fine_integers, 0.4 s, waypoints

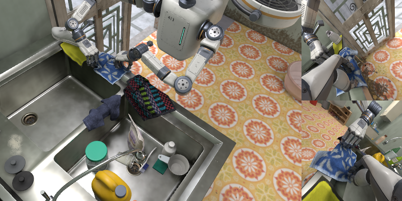R 355 -310 266, 1 13 -99, 1 99 13, 0, tips 14 41 124, 19 55 126, 4 53 126, -13 47 122, -28 49 109. L 265 -166 267, 0 -1 -100, 2 100 -1, 30, tips 15 -24 124, 22 -69 126, 4 -69 126, -12 -70 122, -27 -72 110. Camera 989 425 1232, -53 -28 -80, -60 79 12
35454,-31007,26561,145,31241,2019,0,1369,4123,12439,1943,5525,12609,423,5325,12631,-1257,4734,12197,-2776,4904,10930,26507,-16565,26704,339,31401,-154,2960,1479,-2429,12440,2160,-6904,12604,353,-6875,12560,-1239,-6995,12170,-2725,-7239,10951

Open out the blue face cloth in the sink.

35463,-31008,26555,145,31245,2016,0,1879,7388,10760,1969,3493,11710,500,4154,12009,-1257,4727,12198,-2765,4901,10931,27982,-16690,28401,339,31355,-37,3328,1482,-2245,12524,2060,-7104,12504,319,-7059,12577,-1239,-7080,12169,-2718,-7224,10950
